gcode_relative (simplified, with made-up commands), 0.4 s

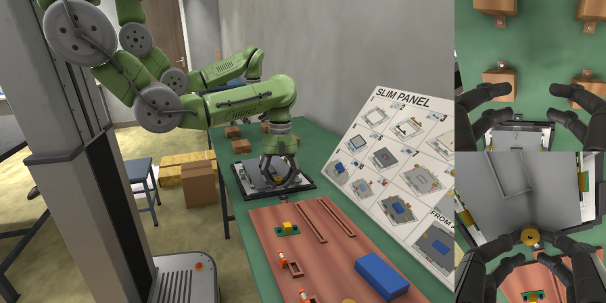R 465 -100 33, -3 -10 -99, 99 -16 -1, 23, tips 18 -19 147, 18 20 147, -18 17 146, -18 -15 146. L 461 266 99, 0 0 -100, 99 13 0, 45, tips 19 30 130, 18 -30 130, -18 -30 130, -18 30 130. Base. Camera 303 -667 411, 3 91 -42, 99 -7 -8

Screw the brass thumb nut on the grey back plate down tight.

T1 G91 G1 X3.1 Y-0.2 Z1.2 A0.3 B0.0 C10.6 S24.9
T1 M100 (thumb) -0.1 -3.8 1.2
T1 M100 (index) 1.0 4.1 0.9
T1 M100 (middle) 0.0 1.0 0.0
T1 M100 (ring) 0.0 -1.0 0.0
T2 G91 G1 X0.0 Y0.0 Z0.0 A0.0 B0.0 C0.0 S44.7
